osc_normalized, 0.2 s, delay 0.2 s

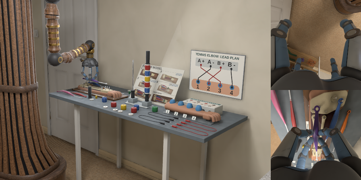R 507 -285 126, 1 1 -100, 46 -89 0, 27, tips 0 -24 178, 23 1 179, 1 23 178, -22 -1 179. L 462 521 199, 9 -7 -99, -64 -77 -1, 195, tips 0 110 179, 110 0 179, 0 -110 179, -110 0 179. Base. Camera -1962 -1677 706, 90 36 -23, 37 -93 1

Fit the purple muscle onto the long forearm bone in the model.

[-0.001, 0.006, -0.004, 0.000, 0.000, 0.000, 0.88, 0.000, 0.000, 0.000, 0.000, 0.000, 0.000, 0.000, 0.000, 0.000, 0.000, 0.000, 0.000, 0.003, -0.001, -0.001, 0.000, 0.000, 0.000, -1.00, 0.000, 0.000, 0.000, 0.000, 0.000, 0.000, 0.000, 0.000, 0.000, 0.000, 0.000, 0.000, 0.000, 0.000, 0.000]
